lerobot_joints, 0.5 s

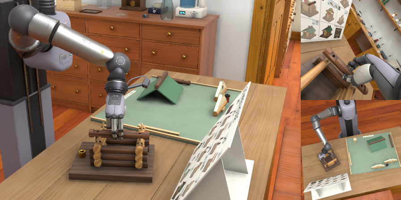R joints 134 47 25 90 -98 -70 107, 537 -378 133, 0 0 -100, 31 -95 0, 15, tips 13 24 104, 20 52 105, 5 53 105, -9 36 47. Torso joints 732. Base. Camera 975 -1258 643, -34 86 -38, 93 37 2
{"j1.pos": 133.9, "j2.pos": 46.7, "j3.pos": 25.1, "j4.pos": 90.4, "j5.pos": -98.1, "j6.pos": -70.2, "j7.pos": 107.2, "grip.pos": 19, "thumb_x.pos": 12.8, "thumb_y.pos": 24.3, "thumb_z.pos": 104.5, "index_x.pos": 20.4, "index_y.pos": 52.0, "index_z.pos": 105.2, "middle_x.pos": 5.2, "middle_y.pos": 52.5, "middle_z.pos": 104.8, "ring_x.pos": -8.7, "ring_y.pos": 36.3, "ring_z.pos": 47.0, "t1.pos": 731.5, "forward.pos": 0.0, "left.pos": 0.0, "turn_left.pos": 0.0}

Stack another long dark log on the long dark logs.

{"j1.pos": 132.5, "j2.pos": 46.2, "j3.pos": 25.0, "j4.pos": 89.9, "j5.pos": -98.1, "j6.pos": -69.4, "j7.pos": 108.4, "grip.pos": 1, "thumb_x.pos": 13.7, "thumb_y.pos": 35.0, "thumb_z.pos": 101.7, "index_x.pos": 18.8, "index_y.pos": 46.3, "index_z.pos": 103.5, "middle_x.pos": 4.7, "middle_y.pos": 46.8, "middle_z.pos": 102.3, "ring_x.pos": -8.7, "ring_y.pos": 36.6, "ring_z.pos": 47.0, "t1.pos": 731.5, "forward.pos": 0.0, "left.pos": 0.0, "turn_left.pos": 0.0}
